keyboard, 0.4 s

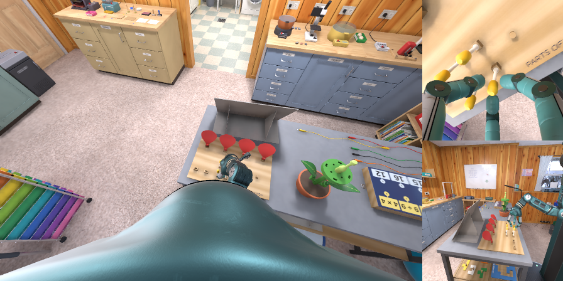R 78 729 262, -7 99 8, 7 8 -99, 24, tips 0 -21 152, 18 10 153, -18 10 152. Base. Camera 819, 0 85 53, 100 0 0

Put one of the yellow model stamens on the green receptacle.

> x14 thumb 0 8 0 index -7 -5 0 middle 6 -4 0
